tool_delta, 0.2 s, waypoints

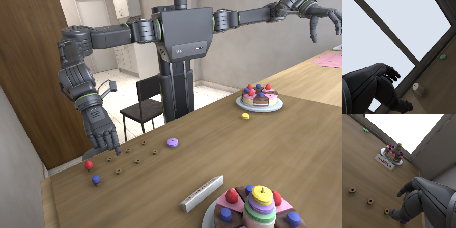R -177 276 390, 7 100 4, 52 0 -85, 19, tips 13 17 104, 13 62 105, 5 36 62, -9 34 55, -18 33 50. L 540 98 699, 15 93 -34, -38 37 85, 60, tips 13 -3 105, 17 -76 105, 4 -75 105, -10 -76 102, -23 -77 91. Base. Camera 369, -5 44 90, 99 11 0

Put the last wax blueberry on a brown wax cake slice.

R446506504499499515501t500500500i500500500m500500500r500500500l500500500 L500500500
